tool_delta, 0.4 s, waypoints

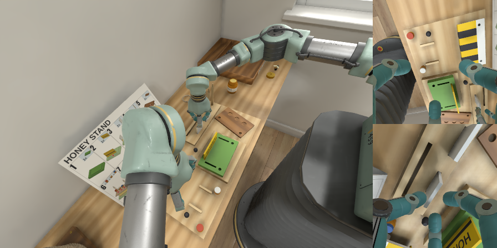R 1 622 477, 0 100 0, 85 0 -53, 26, tips 0 -21 147, 18 10 146, -18 11 146. L -69 438 135, 0 100 0, -96 0 27, 70, tips 0 43 147, 37 -21 147, -37 -21 147. Base. Camera 728, -8 80 59, 100 10 0

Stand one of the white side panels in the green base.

R499500518500500500496t500505500i497498500m503498500 L500500500500500500499t500500500i500500500m500500500 B500500500
